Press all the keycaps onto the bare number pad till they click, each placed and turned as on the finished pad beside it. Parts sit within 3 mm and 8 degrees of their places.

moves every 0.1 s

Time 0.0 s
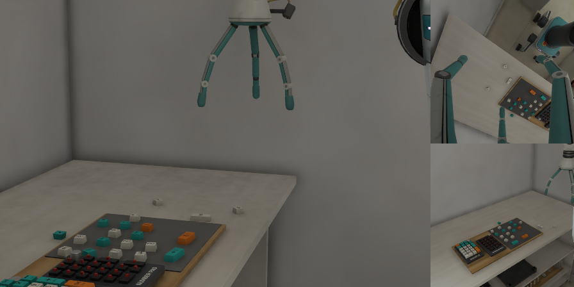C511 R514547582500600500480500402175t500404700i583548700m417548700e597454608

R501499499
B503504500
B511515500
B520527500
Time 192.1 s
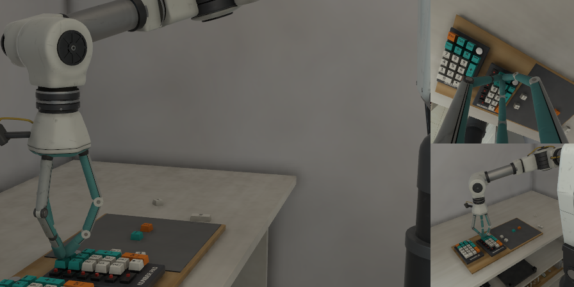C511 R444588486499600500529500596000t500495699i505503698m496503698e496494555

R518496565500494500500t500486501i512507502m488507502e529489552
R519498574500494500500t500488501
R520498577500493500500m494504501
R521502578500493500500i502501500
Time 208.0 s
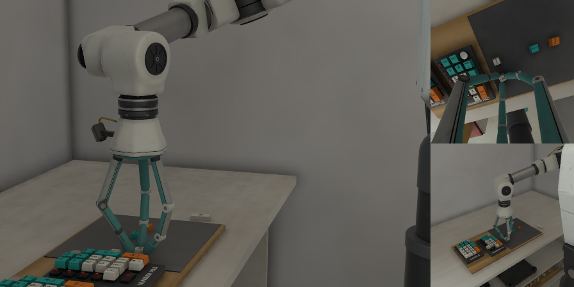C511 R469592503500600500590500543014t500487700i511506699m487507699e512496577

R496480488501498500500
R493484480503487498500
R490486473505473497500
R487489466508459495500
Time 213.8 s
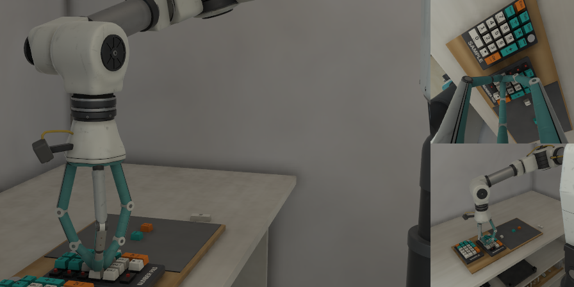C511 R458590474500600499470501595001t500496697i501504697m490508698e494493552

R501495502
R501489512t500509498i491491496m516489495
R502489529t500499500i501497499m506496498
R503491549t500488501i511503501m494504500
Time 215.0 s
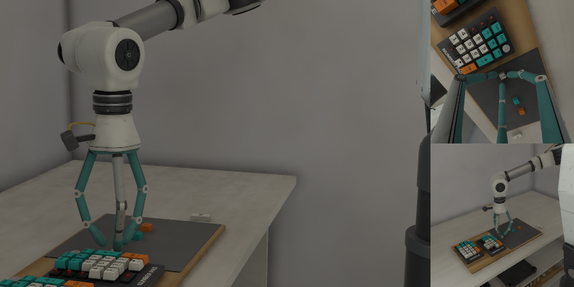C511 R459592506500600499469501595025t500481699i516510699m484509699e508491575

hold
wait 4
R500504499501501500500
R499509500
R500510499
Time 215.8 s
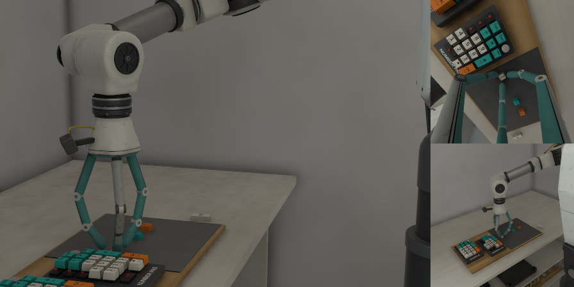C511 R459594506500600500470500595025t500481699i516510699m484509699e508491574

R500508499
hold
hold
hold
Rt500502500i498499500m502499500
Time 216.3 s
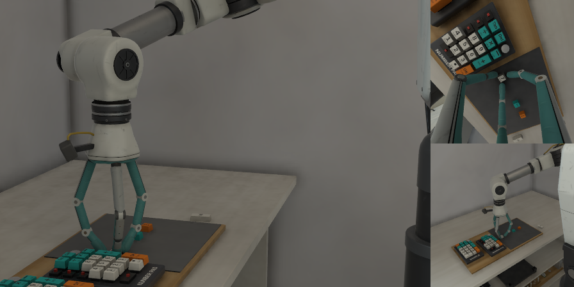C511 R459596506500600500470500595025t500481699i516510699m484509699e508493573

Rt500504500i496497500m504498500
hold
Rt500504500i496497500m504498500
Rt500502499i497499499m503498499
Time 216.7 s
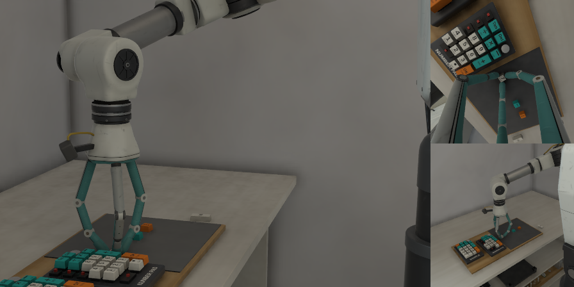C511 R459596506500600500470500595017t500485699i512507699m487508699e508493573

Rt500505499i494497498m507496498
hold
Rt500505499i495497498m506495498
hold
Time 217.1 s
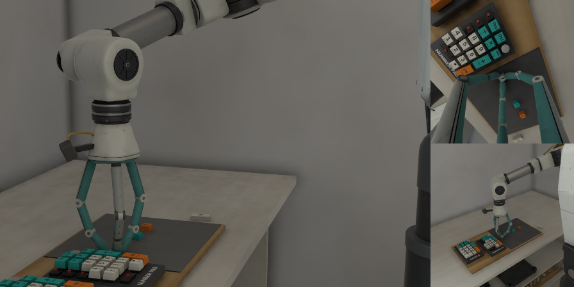C511 R459596506500600500470500595014t500486699i510506699m489508699e508493573

hold
R501489499
R501479498e500488504
R499476493e497486501
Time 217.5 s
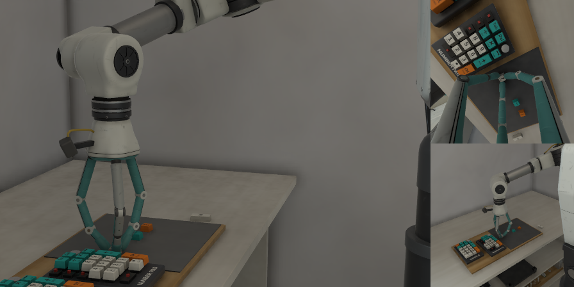C511 R459593506500600500470500595014t500486699i510506698m488507699e508491574

R498480486501501500500
R494484470506501498500
R490486454513502496500
R485489437520502495500
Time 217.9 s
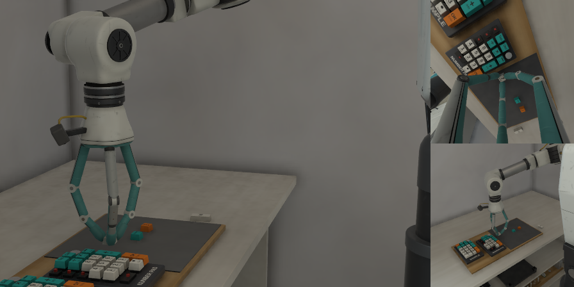C511 R457588499502600505471496595014t500486699i510506698m488507699e501488567

R484495428524503495500
R486500431523503495500
R489503443519502496500
R493503463512501498500
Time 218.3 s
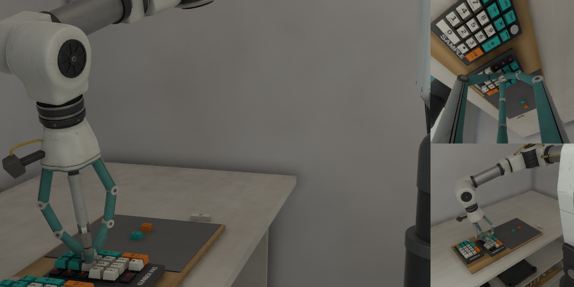C511 R453587480509595529473474593014t500486699i510506698m488507699e487489532

hold
R500500494
Ri497498499m506495497
hold
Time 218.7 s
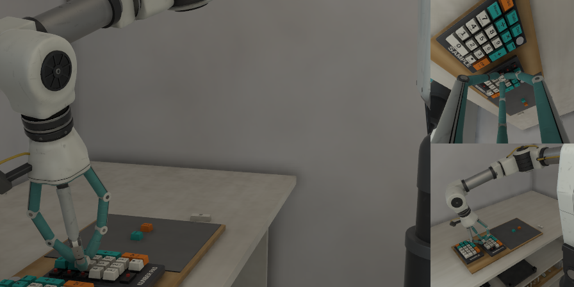C511 R452588476509594534473470591014t500486699i510506698m488507699e486490525

hold
hold
hold
hold
R500503499499501500500
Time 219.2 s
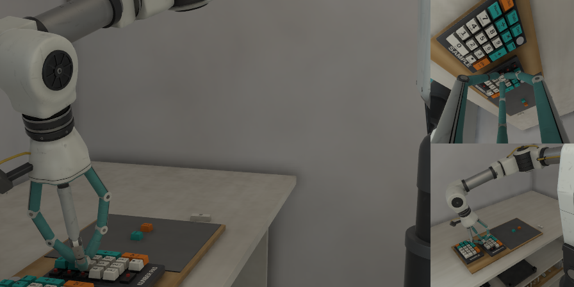C511 R452588476509594534472470591013t500486699i511506699m489507699e486490525

R500507498498501499500
R500508499
R501507499
R501504499503500499500
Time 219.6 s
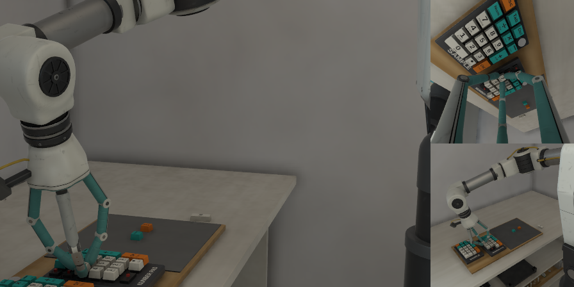C511 R452590475510594532473472592013t500486699i511506699m489507699e486491525

R501502499507500499500t500504499i497499500m504496499
R500501498507500499500t500501500i499500500m501499500
Rt500499500i501500500m499500500
Rt500498500i501500500m499501500
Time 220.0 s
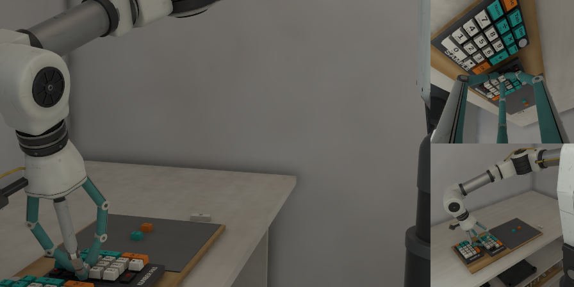C511 R452591475511592538473466590016t500485699i511506699m487508699e486492520

R501499500t500498500i502501500m499501500
Rt500498500i502502500m498501500
Rt500498500
Rt500499500m498501500
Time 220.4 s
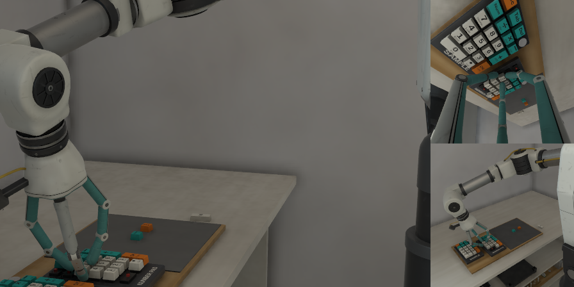C511 R452591476511592538473466590021t500482699i513508699m485509699e486492520

Ri501500500m498501500
Ri502500500
R501499499i502501500
Rt500499500i502501500
hold
hold
Ri501501500m499500500
hold
R501500499
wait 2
R501493500
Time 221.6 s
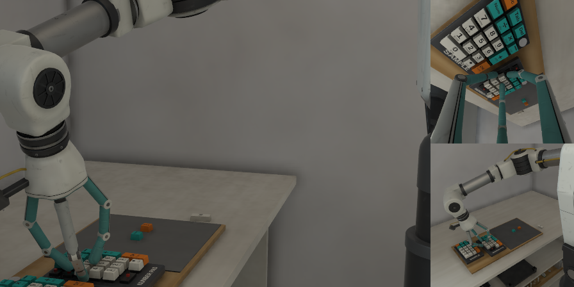C511 R452591476511592538473466590025t500481699i516510699m484510699e486492520

R501487500499501500500t500502500i499499500m502499500
R502486503490502504500t500508500i494496500m507496500
R503490506479504507500t500501500i499499500m501499500
R504495509470506510500t500506498i493496498m507496498
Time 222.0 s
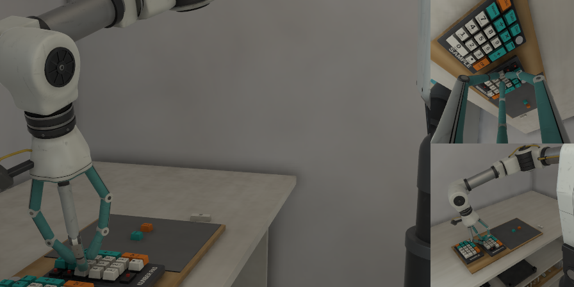C511 R452588476508596526476476594017t500485699i513507699m487507699e487490528

R505498510468506510500t500503500i498499500m502499500
R505499506476505508500i497499501m503498501
R503499502t500502501i499500501m502499501
R501501499t500502501i497498501
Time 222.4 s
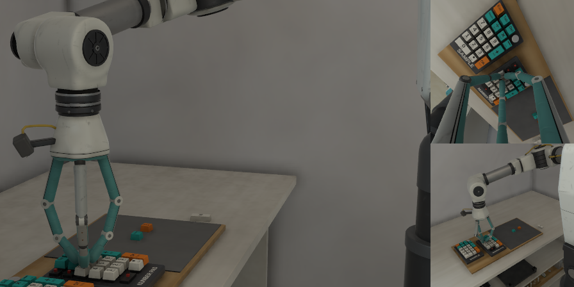C511 R453588477500600501482499598009t500490699i510506699m491505699e493492551

R500503497t500505499i494496498m506497498
R500503498t500501500i499499500m501499500
R501501499500499500500i500500501
R502501499500496500500i501501501m498501501
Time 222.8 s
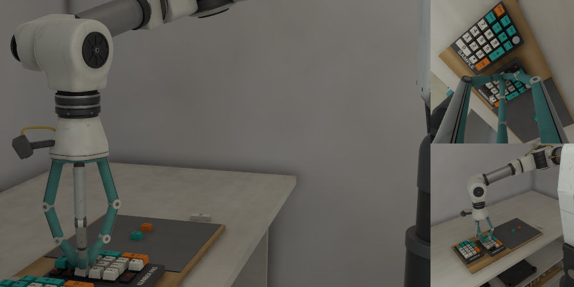C511 R452589476500600500482500598003t500493699i508504700m494504699e494492551

R501501500500492500500t500498501m498501501
R501501500500488500500
R501501500500487500500t500497501m498501501
hold
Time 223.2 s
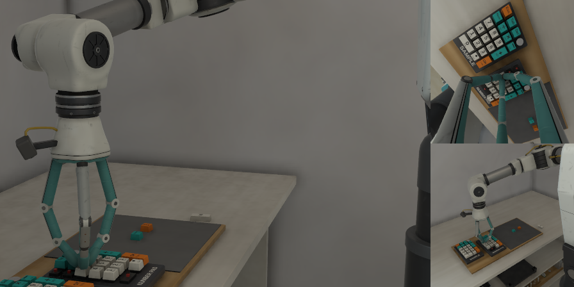C511 R452589476500600500470500596003t500492699i508505700m493504699e494492551

R501500500m498502502
R501497499t500497501m497502502
R501494499t500494501i502501500m495504502
R501493499i503502500m493504501
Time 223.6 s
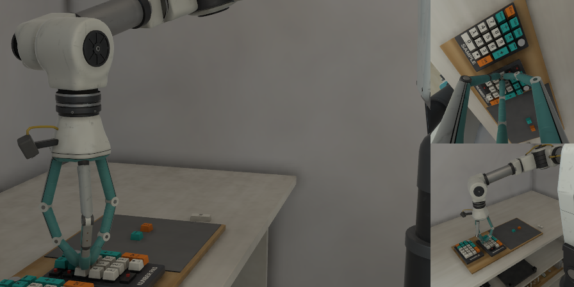C511 R452588476500600500468500595010t500487700i509505700m490506701e494492551

Rt500498500m497502500
Ri502501500m500500499
Rt500499499i502501500m500500499
Rt500495499i506503500m496502499
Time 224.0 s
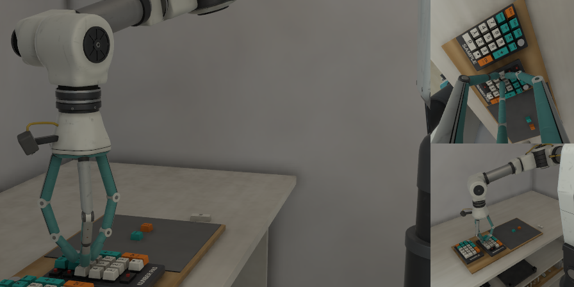C511 R453587476500600500468500595015t500486700i512507700m488507700e494491552

hold
Ri504502500
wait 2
R501499499500499500500t500502500i497498500m503498500
Rt500504500i495497500m504497500
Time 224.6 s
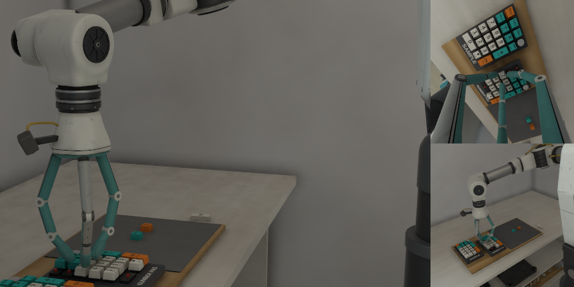C511 R453587476500600500468500595024t500482699i516509700m484509700e494491552

R500500499m504497500
R500501500t500504500i495497500m505497500
Rt500504500i495497500m505498500
R501502499t500504500i495497500m505498500
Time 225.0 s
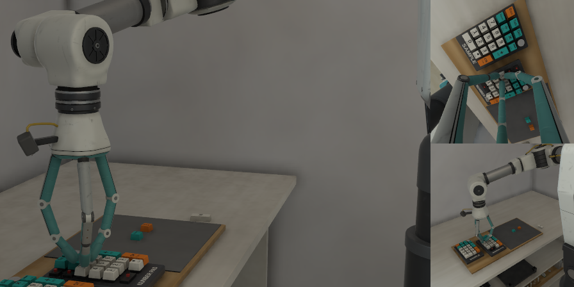C511 R452587476500600500467500594011t500487699i510506700m490505700e494491552

R501505499t500504501i495497500m505498500
R501509499t500504501i495497500m504497500
R501513499t500505500i495497500m504497500
R501516499t500502499i498499499m502499499
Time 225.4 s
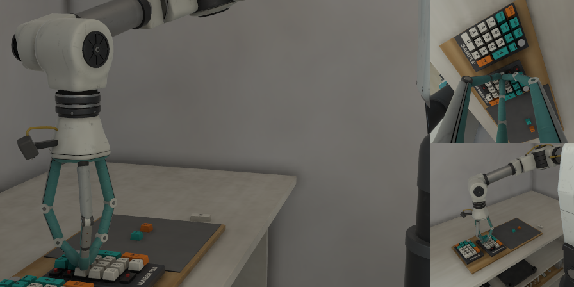C511 R452589476500600500467500595002t500491701i505503700m494503700e494492551

R501517499t500507497i492495497m508496497
Rt500511496i488493495m512493495
Rt500512496i487492495m514492495
Rt500512496i487492495m514492495
